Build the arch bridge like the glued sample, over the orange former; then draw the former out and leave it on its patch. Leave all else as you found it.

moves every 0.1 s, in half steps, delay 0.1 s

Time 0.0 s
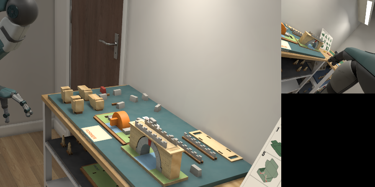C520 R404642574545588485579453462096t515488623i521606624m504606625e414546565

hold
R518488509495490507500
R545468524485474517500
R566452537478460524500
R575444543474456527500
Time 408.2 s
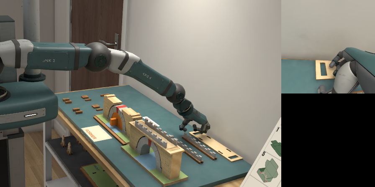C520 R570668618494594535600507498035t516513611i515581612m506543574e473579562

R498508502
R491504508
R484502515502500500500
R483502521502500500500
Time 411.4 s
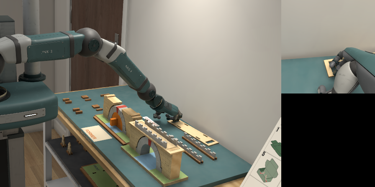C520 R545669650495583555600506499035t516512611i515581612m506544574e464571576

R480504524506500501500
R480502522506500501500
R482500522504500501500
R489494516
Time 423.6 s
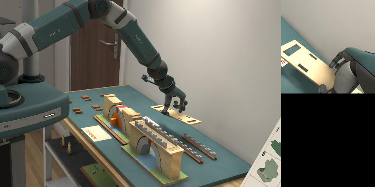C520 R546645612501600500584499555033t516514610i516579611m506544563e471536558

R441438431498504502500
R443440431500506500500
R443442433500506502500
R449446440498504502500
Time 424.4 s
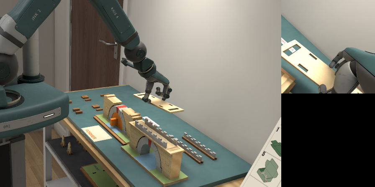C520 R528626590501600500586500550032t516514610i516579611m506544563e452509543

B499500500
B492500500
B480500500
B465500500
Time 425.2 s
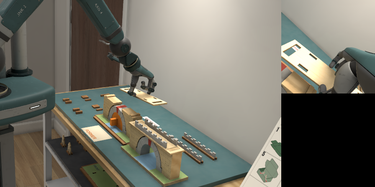C520 R512626607500600500586500550032t516514610i516579611m506544563e439510557

B446500500
B454500500
B465500500
B479500500
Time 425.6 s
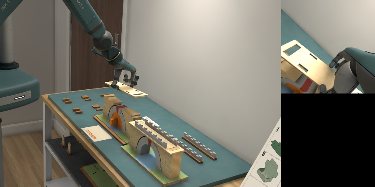C520 R496626623500600499586500551032t516514610i516579611m506544563e422510574

hold
hold
R491506508502500502500 B500500500
R474510525504500501500
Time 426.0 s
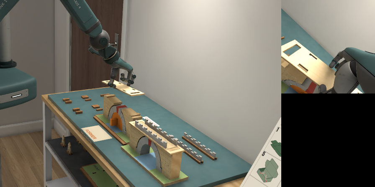C520 R494627625500600500586500550032t516514610i516579611m506544563e418510578

R455516545509500503500
R445522555511500504500
R440528560511498506500
R442526559511498506500
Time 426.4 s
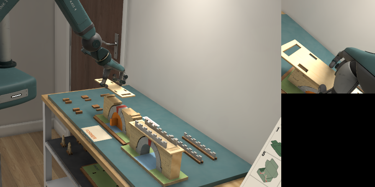C520 R484631636498600506586499551032t516514610i516579611m506544563e417510582

R462516537
R486504515
R496500503
hold
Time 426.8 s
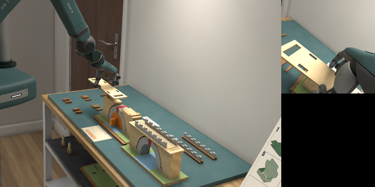C520 R477634642496599510586499551032t516514610i516579611m506544563e416512586

hold
hold
B504500500
B517500500
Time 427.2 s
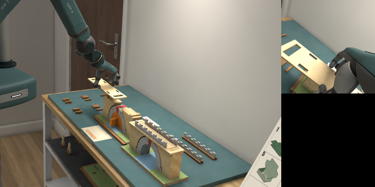C520 R477634642495599510586499551032t516514610i516579611m506544563e416512586

B533500500
B544500499
B547500499
B541500499
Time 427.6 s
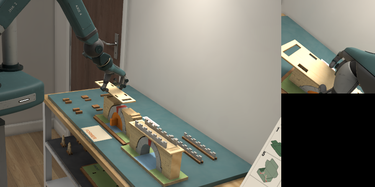C520 R488634631495599510586499551032t516514610i516579611m506544563e424512577

R496498503 B528500500
hold
hold
hold
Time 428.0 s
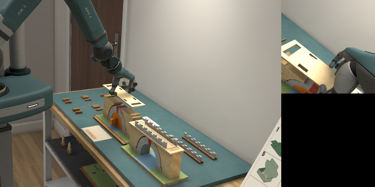C520 R495634624495599510586499551032t516514610i516579611m506544563e433511568

hold
hold
hold
hold
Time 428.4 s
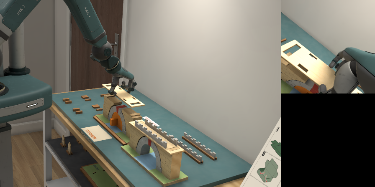C520 R495634624495599510586499551032t516514610i516579611m506544563e433511568

hold
hold
R502514498
R504528497
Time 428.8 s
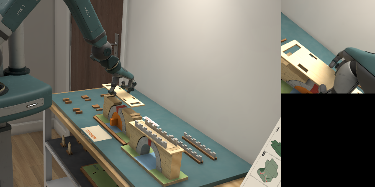C520 R495634625496599510586499551032t516514610i516579611m506544563e433511568

R504528497
R502522498
R500516498
R500512498
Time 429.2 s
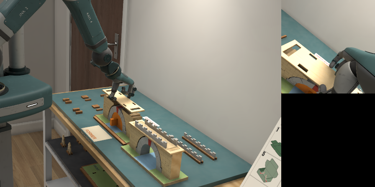C520 R495640624495599510586499551032t516514610i516579611m506544563e436515570

hold
R500502500
hold
hold
hold
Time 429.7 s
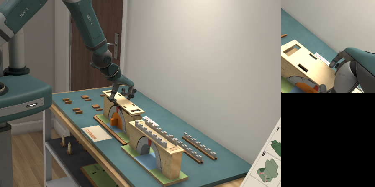C520 R495641624496599510586499551032t516514610i516579611m506544563e437516571

R500504498
R500508498
R500508500500500498500
R500508500
R500508500
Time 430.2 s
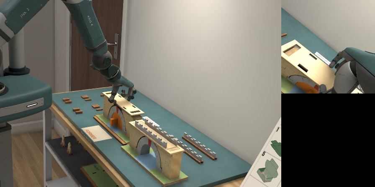C520 R495642624496599510586498551032t516514610i516579611m506544563e437516572

R500506500500500500500
hold
hold
hold
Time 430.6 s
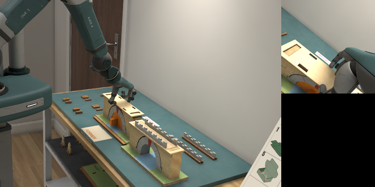C520 R495644624496599510586498551032t516514610i516579611m506544563e438517572

R498502500
R498504500
R500506500
Rt500504500i500495499
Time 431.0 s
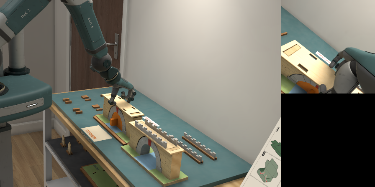C520 R495644624496599510586498551032t516514610i516579611m506544563e438518572

R500502500t500501500i500498500
Rt500499502i500501502
Rt500497505i500503505
hold
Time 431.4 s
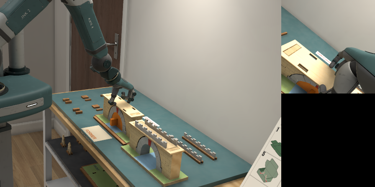C520 R495645624496599510586498551033t516513611i516579612m506544563e439518572

Rt499498504
Ri500500502
Ri500500501
R500498498t501500500
R500490498
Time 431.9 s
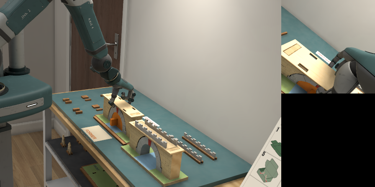C520 R495645624496599510586498551038t515510616i515583617m506544563e439518573

R500478498
R500466498m500500501
R500462500i500501500m500499505
R500476500t499499500m500500506
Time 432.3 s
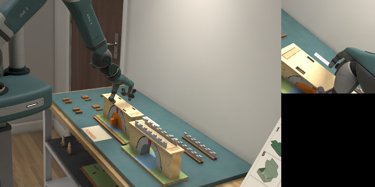C520 R495639624496599510586498551038t516510616i515583617m506544564e437515571

Ri500502500m500500506
R500498500m500500506
hold
Rm500500503
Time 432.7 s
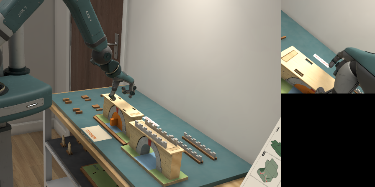C520 R495637624496599510586498551039t515510616i515584617m506544572e435513569

Rt500498502i499503503
Rt502491506i499510507m500500501
Rt501485508i500513508
Rt499483505i501514504
Rt500487502i501508501
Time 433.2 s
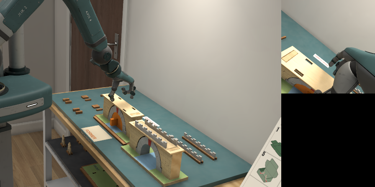C520 R495637624496599510586498551048t516504620i514592622m506544574e435513569

Rt501494500i500507499
Rt500496499i500504499
hold
hold
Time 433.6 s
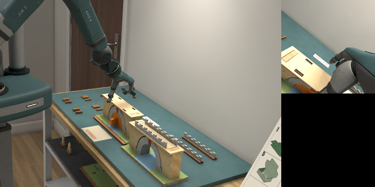C520 R495637624496599510586498551070t516489623i515605624m506544574e435513569

R523478490498502498500
R547460479495502497500t499511502i500490502
R570466471495504495500t499518502i500482502
R583482465493504495500
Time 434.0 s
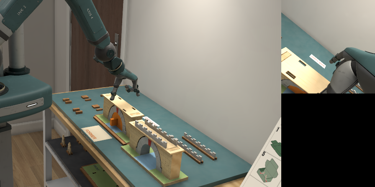C520 R500633622497600508586498550070t515489623i515604624m506544574e435512567

R591494463493504495500t500512500i500488500
R593496461493504495500t500511500i500489500
R592498459493504495500t500513500i500489500
R592500459493504495500t500512500i500488500
